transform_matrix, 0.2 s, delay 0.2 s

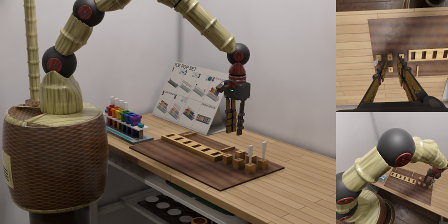R 601 -334 167, 0 1 -100, -23 97 1, 30. Base. Camera -406 -1923 767, 40 87 -28, 91 -42 0
matrix: -0.974 -0.227 0.002 0.601 -0.227 0.974 0.010 -0.334 -0.004 0.009 -1.000 0.167; gripper: 0.030
base: 0.000 0.000 0.000

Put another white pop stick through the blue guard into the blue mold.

matrix: -0.974 -0.227 0.007 0.626 -0.227 0.974 0.000 -0.395 -0.007 -0.002 -1.000 0.154
